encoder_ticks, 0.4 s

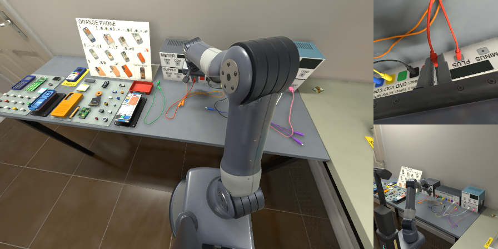R joints -24 33 72 -14 54 34, 602 197 902, 42 -2 -91, 6 100 0, 10. Torso joints 343. Base. Camera 10 163 1355, 53 7 -84, 13 -99 0
1773,2424,2864,1889,2658,2430,10,343,0,0,2048

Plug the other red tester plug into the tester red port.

1839,2435,2892,1928,2601,2326,0,343,0,0,2048
